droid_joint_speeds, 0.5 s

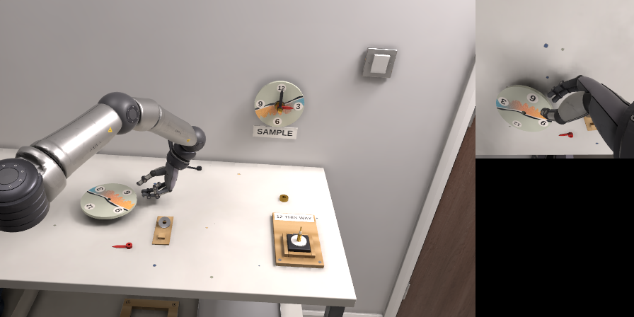R joints 106 37 -24 54 36 -81 24, 438 -390 57, -8 95 -31, 3 -31 -95, 22, tips 13 22 105, 20 57 106, 5 57 105, -8 34 55. Torso joints 784. Base. Camera -614 -349 830, 81 -24 -54, -24 -97 6

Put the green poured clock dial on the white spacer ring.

[0.02, -0.09, -0.01, 0.21, 0.07, 0.15, -0.06, 0.72, 0.000, 0.000, 0.000, 0.000, 0.000, 0.000, 0.000, 0.000, 0.000, 0.000, 0.000, 0.000, 0.000, 0.000, 0.000, 0.000]
